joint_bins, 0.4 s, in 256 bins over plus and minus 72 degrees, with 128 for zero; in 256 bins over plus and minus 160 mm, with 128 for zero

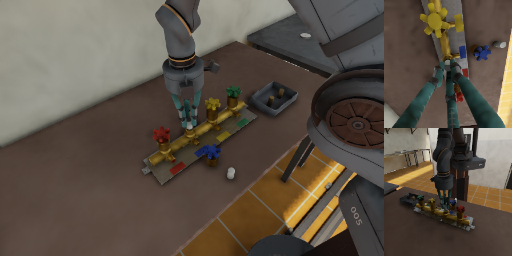R joints 42 0 40 112 -9 33 -123, 440 -341 108, 0 0 -100, -96 28 0, 18. Torso joints 816. Base. Camera 364 92 552, 10 -67 -74, -99 -9 -6

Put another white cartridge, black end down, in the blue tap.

128 128 131 127 129 125 129 0 128 128 128 128
